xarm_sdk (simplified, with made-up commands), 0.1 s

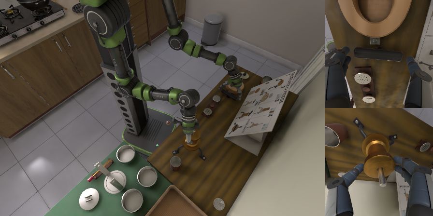R 468 -287 1057, 21 13 -97, -13 99 10, 66, tips 0 -42 145, 12 40 147, -12 42 147. L 593 178 915, 0 0 -100, 94 -35 0, 126, tips 0 74 145, 12 -73 147, -12 -73 147. Base. Camera 516 -705 1901, -25 50 -83, 91 41 -3
right.set_servo_cartesian([468.3, -286.8, 1057.4, 173.8, 12.9, -174.0])
right.set_gripper_position(443)
right.move_thumb(0.0, -41.6, 145.1)
right.move_index(11.5, 40.0, 146.6)
right.move_middle(-11.5, 42.5, 146.5)
left.set_servo_cartesian([593.2, 177.7, 915.4, -179.9, 0.1, 69.5])
left.set_gripper_position(850)
left.move_thumb(0.0, 74.0, 145.2)
left.move_index(11.5, -72.5, 146.6)
left.move_middle(-11.5, -72.8, 146.5)
base.move(0.0, 0.0, 0.0)

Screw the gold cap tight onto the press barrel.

right.set_servo_cartesian([470.5, -286.6, 1064.7, 173.7, 12.8, -175.4])
right.set_gripper_position(477)
right.move_thumb(0.0, -44.6, 145.1)
right.move_index(11.5, 43.0, 145.6)
right.move_middle(-11.5, 45.5, 146.5)
left.set_servo_cartesian([593.0, 178.1, 902.6, -179.9, 0.0, 69.0])
left.set_gripper_position(805)
left.move_thumb(0.0, 68.0, 145.2)
left.move_index(11.5, -67.6, 146.6)
left.move_middle(-11.5, -67.8, 146.5)
base.move(-0.1, 0.0, 0.0)
